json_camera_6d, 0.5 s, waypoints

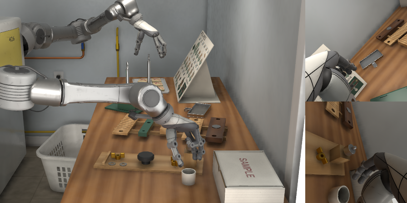R 103 166 1327, 24 97 2, 75 -20 63, 54, tips 13 16 134, 26 86 136, 7 86 135, -11 43 72. L -18 -210 2003, 0 95 31, -95 -10 30, 104, tips 9 10 133, 25 -112 135, 7 -113 135, -11 -113 131. Base. Camera 639, 0 -95 -31
{"right": {"position": [0.103, 0.166, 1.327], "rotation": [-0.614, 0.140, 0.777, 0.751, -0.202, 0.629], "gripper": 0.054, "thumb": [0.013, 0.016, 0.134], "index": [0.026, 0.086, 0.136], "middle": [0.007, 0.086, 0.135], "ring": [-0.011, 0.043, 0.072]}, "left": {"position": [-0.018, -0.210, 2.003], "rotation": [-0.318, 0.289, -0.903, -0.948, -0.098, 0.303], "gripper": 0.104, "thumb": [0.009, 0.010, 0.133], "index": [0.025, -0.112, 0.135], "middle": [0.007, -0.113, 0.135], "ring": [-0.011, -0.113, 0.131]}, "base": [0.000, 0.000, 0.000]}

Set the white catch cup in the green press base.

{"right": {"position": [0.104, 0.196, 1.331], "rotation": [-0.614, 0.140, 0.777, 0.751, -0.201, 0.629], "gripper": 0.054, "thumb": [0.013, 0.016, 0.134], "index": [0.026, 0.086, 0.135], "middle": [0.006, 0.086, 0.135], "ring": [-0.011, 0.044, 0.073]}, "left": {"position": [-0.017, -0.210, 2.003], "rotation": [-0.318, 0.290, -0.903, -0.948, -0.098, 0.302], "gripper": 0.104, "thumb": [0.009, 0.010, 0.133], "index": [0.025, -0.112, 0.135], "middle": [0.007, -0.113, 0.135], "ring": [-0.011, -0.113, 0.131]}, "base": [0.000, 0.000, 0.000]}
